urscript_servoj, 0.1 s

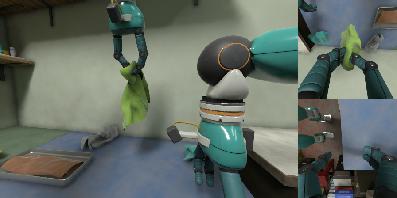R joints 82 42 -72 110 83 -89 82, 383 -61 912, 0 0 -100, 100 4 0, 79, tips 0 -49 146, 12 48 147, -12 47 147. L joints 130 60 -100 99 107 -74 -28, 504 128 1166, 35 -1 -94, 0 100 -1, 0, tips 0 9 147, 12 -9 148, -12 -8 147. Torso joints 486. Base. Head 11 6. Camera 198 18 1108, 98 20 -10, 20 -98 0
servoj([1.4262, 0.7323, -1.2544, 1.9227, 1.4433, -1.5471, 1.4357]) # right
rq_move(95) # right
set_thumb([0.000, -0.049, 0.146]) # right
set_index([0.012, 0.048, 0.147]) # right
set_middle([-0.012, 0.047, 0.147]) # right
servoj([2.2659, 1.0389, -1.7395, 1.7245, 1.8676, -1.2909, -0.4889]) # left
rq_move(255) # left
set_thumb([0.000, 0.009, 0.147]) # left
set_index([0.012, -0.009, 0.148]) # left
set_middle([-0.012, -0.008, 0.147]) # left
set_torso([0.486])
set_base([0.000, 0.000, 0.0000])
set_head([0.1997, 0.0998])

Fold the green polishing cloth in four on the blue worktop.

servoj([1.4267, 0.7311, -1.2547, 1.9221, 1.4434, -1.5476, 1.4362]) # right
set_thumb([0.000, -0.049, 0.145]) # right
set_middle([-0.012, 0.048, 0.147]) # right
servoj([2.2658, 1.0400, -1.7396, 1.7253, 1.8673, -1.2907, -0.4893]) # left
set_thumb([0.000, -0.016, 0.134]) # left
set_index([0.012, 0.011, 0.139]) # left
set_middle([-0.012, 0.010, 0.139]) # left
set_base([0.000, -0.028, 0.0005])
